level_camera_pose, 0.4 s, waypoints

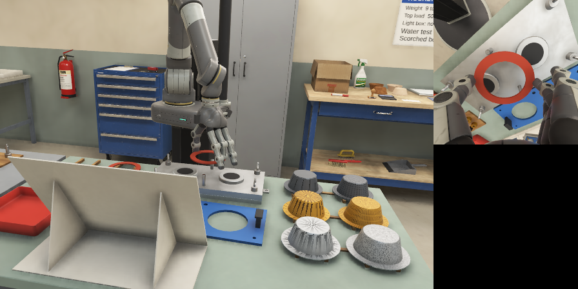R -11 429 1163, 0 100 -1, 65 -1 -76, 120, tips 0 -75 176, 30 99 175, 0 68 178, -30 99 175. Base. Camera 549, 1 32 95, 100 -4 0
R497607541500600499565499424120t500500500i500500500m500500500r500500500 B500500500

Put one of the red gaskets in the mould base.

R516616536501600499565498424105t500510501m500484501
